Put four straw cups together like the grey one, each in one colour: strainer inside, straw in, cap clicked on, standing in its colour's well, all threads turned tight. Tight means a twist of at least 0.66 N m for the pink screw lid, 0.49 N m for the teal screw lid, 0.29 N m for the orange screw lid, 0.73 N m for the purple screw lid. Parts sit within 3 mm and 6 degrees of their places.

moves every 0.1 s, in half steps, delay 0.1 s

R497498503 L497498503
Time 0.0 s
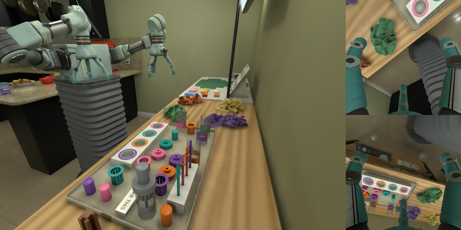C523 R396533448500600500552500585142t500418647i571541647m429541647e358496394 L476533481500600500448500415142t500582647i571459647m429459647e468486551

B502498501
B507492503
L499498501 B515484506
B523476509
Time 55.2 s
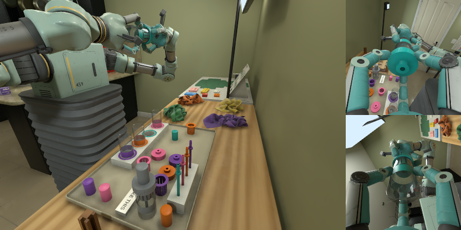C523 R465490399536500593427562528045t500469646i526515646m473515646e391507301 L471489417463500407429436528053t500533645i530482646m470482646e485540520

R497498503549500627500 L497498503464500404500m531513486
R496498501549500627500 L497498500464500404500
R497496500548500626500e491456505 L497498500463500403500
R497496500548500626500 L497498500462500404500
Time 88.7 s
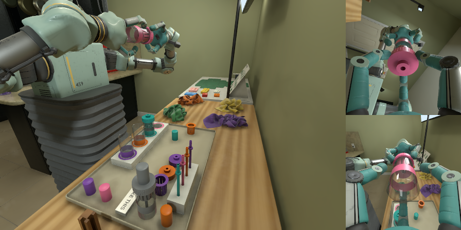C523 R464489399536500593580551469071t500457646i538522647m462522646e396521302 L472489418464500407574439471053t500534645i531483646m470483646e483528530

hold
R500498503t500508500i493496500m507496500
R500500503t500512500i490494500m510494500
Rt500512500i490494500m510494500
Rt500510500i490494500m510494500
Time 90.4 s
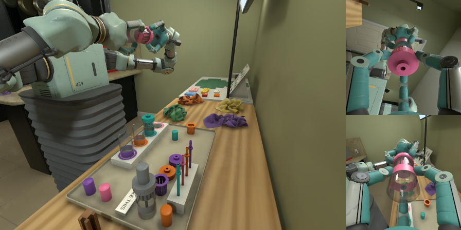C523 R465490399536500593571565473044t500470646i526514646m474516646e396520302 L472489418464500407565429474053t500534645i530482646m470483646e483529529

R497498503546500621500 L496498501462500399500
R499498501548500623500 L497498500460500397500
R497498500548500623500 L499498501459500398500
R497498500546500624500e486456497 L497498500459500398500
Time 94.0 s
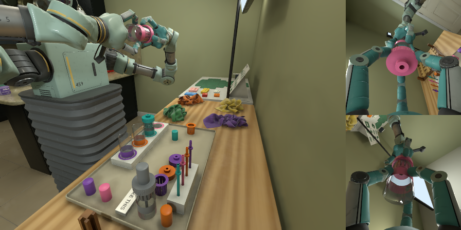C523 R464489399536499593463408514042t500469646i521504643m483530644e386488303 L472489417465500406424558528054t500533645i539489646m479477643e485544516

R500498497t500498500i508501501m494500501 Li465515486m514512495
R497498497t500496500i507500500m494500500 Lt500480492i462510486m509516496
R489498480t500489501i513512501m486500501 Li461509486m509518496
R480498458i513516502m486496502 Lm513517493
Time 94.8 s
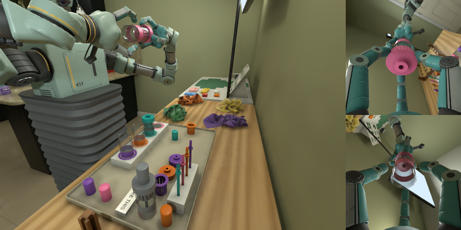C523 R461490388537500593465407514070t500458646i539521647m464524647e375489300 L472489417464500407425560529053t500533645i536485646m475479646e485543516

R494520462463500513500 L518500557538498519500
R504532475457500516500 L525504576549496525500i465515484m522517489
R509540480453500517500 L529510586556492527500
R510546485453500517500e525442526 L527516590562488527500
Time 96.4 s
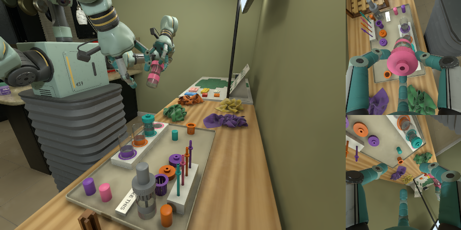C523 R468521375517588545494455589070t500457646i538522647m463522647e395460320 L477523447478580444403479509053t500533645i532483646m471482646e481514537

R517550495453500517500e575478561 L483590494554454504500
R517550495453500517500e576480566 L483592494552452503500
R514548495456500517500e576488566 L483592494552450500500
R513544496459500514500e572496561 L486592494551450496500t501480492i468515485m525516488
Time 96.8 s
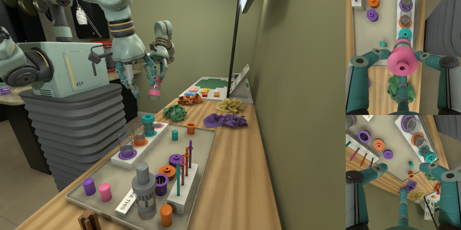C523 R471530373508598520498480598070t500457646i538522647m463522647e407456330 L475538447487593466405479477053t500533645i532482646m471482646e485513529

R510536496467500512500e558502550 L489592494550450494500
R506526497474500508500e544502541 L489592494546450490500
L492590494537458490500
R499504499 L492588497527470491500
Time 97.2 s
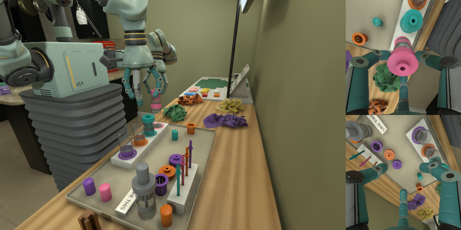C523 R473536372501600502498498600070t500457646i538522647m463522647e414456337 L474554446497600491416492447053t500533645i530481646m469484646e490514517

L496574498
L496558501t501480493i470517486m528513488
R499498501500500500500 L497534500
L497516500500500500500
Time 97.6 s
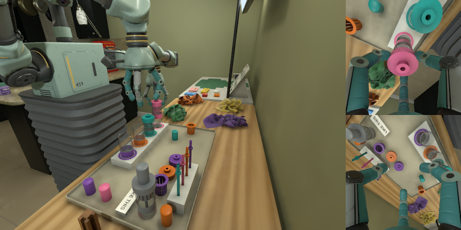C523 R473537372500600500499500600070t500457646i538522647m463522647e414456337 L474567446500600500421500438053t500533645i530481646m469483646e491519514

hold
L497498500
hold
hold
hold
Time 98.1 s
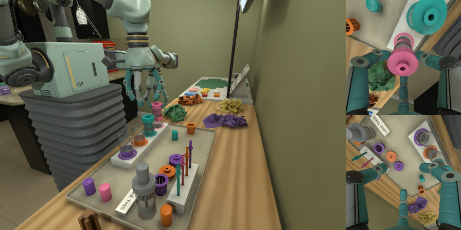C523 R473537372500600500499500600070t500457646i538522647m463522647e415456338 L474568446500600500421500438053t500533645i530482646m470483646e491520514

L494502500
L492508500500498500500
L492512500500488500500
L494514500500476500500
L497514500500464500500
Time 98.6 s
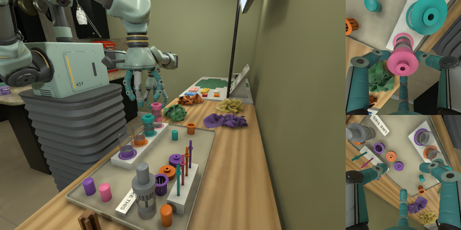C523 R473537372500600500499500600070t500457646i538522647m463522647e415456338 L473570446500600500422500437053t500533645i530482646m470483646e491521513

L499514499500456500500
L499514499500452500500t501480493i470518485m528512488
L499516499500454500500
L499518499501464499500
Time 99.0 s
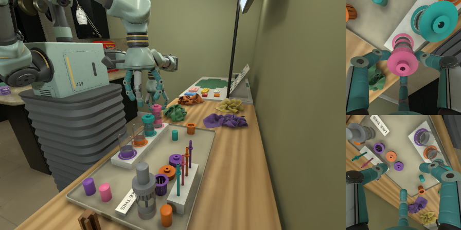C523 R473537372500600500499500600070t500457646i538522647m463522647e415456338 L473573446500600500441500419053t500533645i530482646m470483646e490525513

L497520500501474499500t501480493i471516487
L497518500
L497516500
L497510500t501480493i469517485
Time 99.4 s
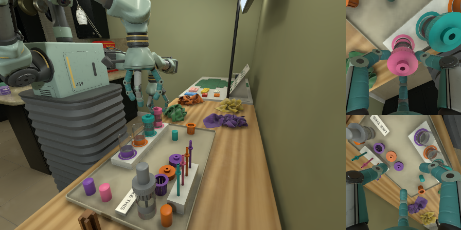C523 R473537372500600500499500600070t500457646i538522647m463522647e415456338 L473576446500600500453500412053t500533645i531482646m470482646e490528513

hold
hold
R502514487t500504500i496498500m504498500 L497498500t501485495i477513491m521510492
R509532475500498500500t500505500i495498500m504497500e516534479 Lt500495499i492505498m507504498
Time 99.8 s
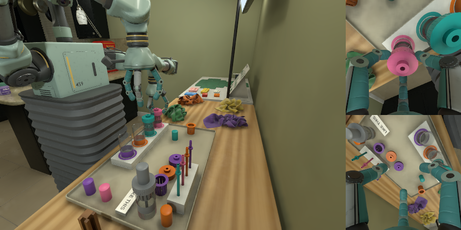C523 R473537372500600500499500600069t500458646i537521647m463522647e415456337 L473577446500600500453500411053t500533645i531482646m470482646e490529513

R520558451500494500500i495498500m504497500e524558464 Lt500501500i501500500m499500500e497508500
R529576437500492500500t500506499i492496498m508495498e529576456 L499494499t500502500i501499500m498499500
R533590424500492500500t500501500i499499500m501499500e531590451 L501480499500498500500t500503500i502498500m498498500
R533598422500492500500e529592456 L511464497t500504500i503498500m497498500
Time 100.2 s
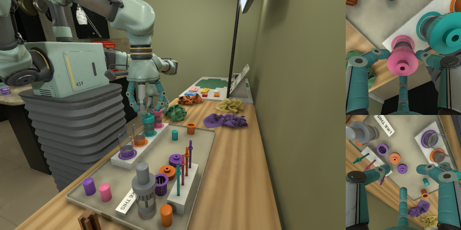C523 R477546365500600500495500600055t500464646i531518646m469518646e417463333 L473577446500600500453500412058t500536646i533481646m468481646e490529513

R532602423500490500500 L531454495500496500500t500507500i506497500m494496500
R532606429499490499500m499501500e528596468 L554454493500494500500i504498500
R529610437499490499500e526600472 L581468487500492500500t500505501m496498500
R526614446499490499500 L599482486500492500500
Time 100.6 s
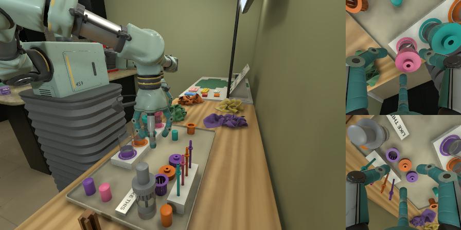C523 R483566351500600500490500599059t500463646i532519647m468519647e422482325 L481570445500600500456500410071t500543646i538478646m462478646e490524513

R518612458 L601498484500492500500
R511606473500492500500 L594506486499494499500
R503586486 L589514487499494499500
R499562496 L592522487499492499500
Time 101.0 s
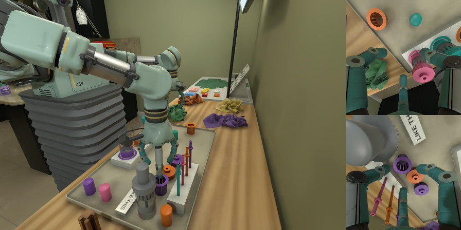C523 R486584345499600500485500599059t500463646i532519647m467519647e426495323 L497571442500600500460500408072t500544647i538478646m462478646e491521512

R497534500 L598536484499492499500
L599550483499490499500
L587564487500492497500e504538460
L565572490501492499500
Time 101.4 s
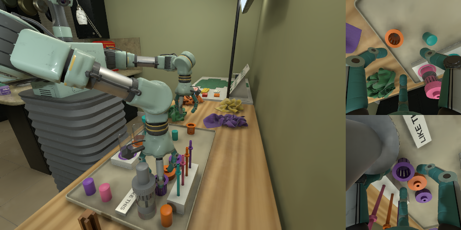C523 R486589345499600500485500599059t500463646i532519647m467519647e426498323 L514578439499600500465500407072t500544647i538478646m462478646e492524507

L538566494
L518552496499496499500
L506530500
hold
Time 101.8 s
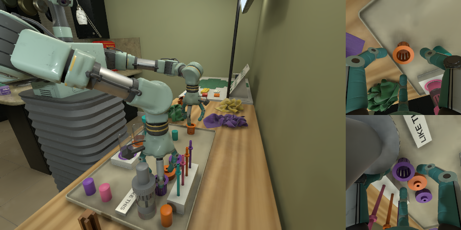C523 R486589345499600500485500599059t500463646i532519647m467519647e426498323 L519587438499600500467500406072t500544647i538478646m462478646e492529504

hold
hold
R499506501
R499518501
R499530501
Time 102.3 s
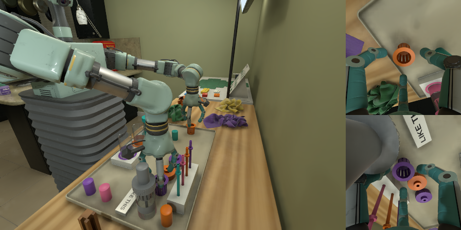C523 R486589345500600500485500599059t500463646i532519647m467519646e426498323 L519589438500600500467500406072t500544647i538478646m462478646e491530504

R497538503
R496534501
R496528501499500499500
hold
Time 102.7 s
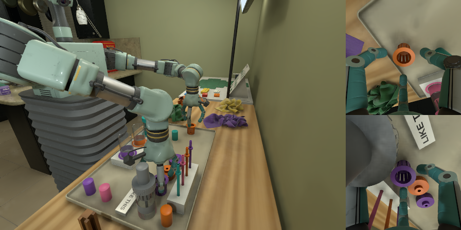C523 R486595345499600500485500599059t500463646i532519647m467519646e428502323 L519589438500600500467500406072t500544647i538478646m462478646e491530504

hold
hold
hold
R499500501t500505500i495497500m504498500 L497506500t500499500i499501500m502501500
L497518500t500495499i494503499m507504499
